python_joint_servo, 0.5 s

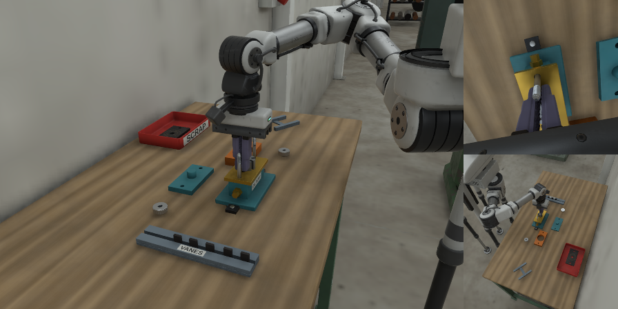R joints 67 108 -80 134 -70 84 158, 571 20 961, 0 0 -100, 100 -1 0, 5. Torso joints 612. Base. Camera 321 667 1316, 35 -83 -43, -92 -38 -2
arm.servo_j([1.171, 1.892, -1.404, 2.346, -1.228, 1.465, 2.759])
arm.gripper.move(0.005)
torso.move(0.612)
base.move(0.000, 0.000, 0.000)

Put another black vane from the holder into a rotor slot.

arm.servo_j([1.178, 1.908, -1.363, 2.332, -1.187, 1.486, 2.749])
arm.gripper.move(0.015)
